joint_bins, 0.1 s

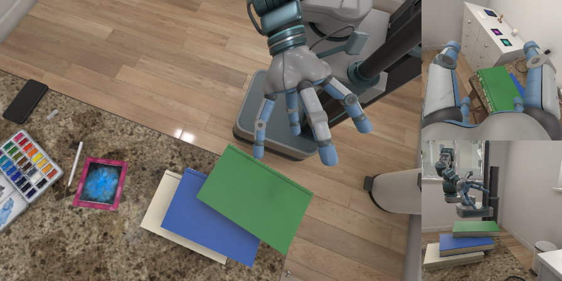R joints -11 -62 5 129 -49 0 72, 93 483 235, -59 66 -46, 80 52 -28, 160, tips 0 -93 158, 93 0 158, 0 93 158, -93 0 158. Torso joints 500. Camera 219 650 588, 11 -26 -96, -93 -37 0

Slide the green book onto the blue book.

118 125 125 126 149 135 135 255 128 128 128 128 128 128 128 128 128 128 128 128 128
